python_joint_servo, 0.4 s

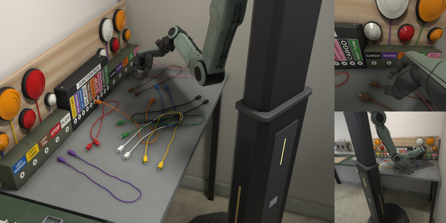R joints 22 13 87 41 -78 -19, 622 -33 61, -5 50 -87, 99 11 0, 10, tips 20 36 148, 21 77 150, 8 52 89, -13 48 80. Torso joints 761. Base. Camera -670 940 880, 63 -56 -54, -67 -74 -1
arm.servo_j([0.387, 0.222, 1.526, 0.712, -1.357, -0.336])
arm.gripper.move(0.010)
arm.move_thumb(0.020, 0.036, 0.148)
arm.move_index(0.021, 0.077, 0.150)
arm.move_middle(0.008, 0.052, 0.089)
arm.move_ring(-0.013, 0.048, 0.080)
torso.move(0.761)
base.move(0.000, 0.000, 0.000)

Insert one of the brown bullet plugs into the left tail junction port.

arm.servo_j([0.350, 0.199, 1.526, 0.702, -1.316, -0.325])
arm.gripper.move(0.011)
arm.move_thumb(0.019, 0.035, 0.148)
arm.move_middle(0.008, 0.053, 0.089)
arm.move_ring(-0.013, 0.048, 0.079)
